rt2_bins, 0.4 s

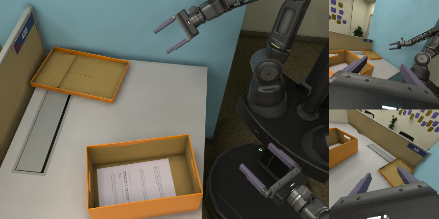R 269 -571 312, 81 -29 -51, -1 -87 49, 87. L 393 52 341, -7 -100 -7, -100 6 7, 110. Camera 964 257 1264, -40 -46 -80, -78 63 3

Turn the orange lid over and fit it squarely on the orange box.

0 161 117 110 105 174 155 67 128 128 128 128 128 128 0
